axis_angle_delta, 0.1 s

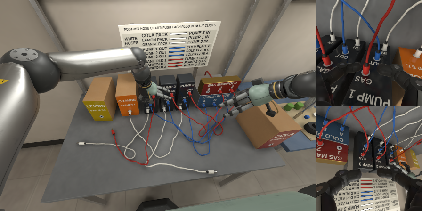R 490 -390 328, 54 38 -75, -58 82 0, 25, tips 0 -22 129, 23 102 129, 0 21 131, -23 102 129. L 648 -46 208, 20 -20 -96, 0 98 -20, 26, tips 0 22 129, 23 -101 131, 0 -21 131, -23 -103 129. Base. Camera 133 -13 736, 66 -8 -75, -13 -99 0

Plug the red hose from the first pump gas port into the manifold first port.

right position: 0.0 0.0 0.0; gripper: 2.5; thumb: 0.0 0.0 0.0; index: 0.0 0.0 0.0; middle: 0.0 0.0 0.0; ring: 0.0 -0.1 0.1
left position: -0.3 0.2 0.4; rotation: 0.13 0.88 -0.45 0.1; thumb: 0.0 0.0 0.0; index: 0.0 -0.1 -0.1; middle: 0.0 0.0 0.0; ring: 0.0 0.0 0.0
base: 0.0 0.0 0.0
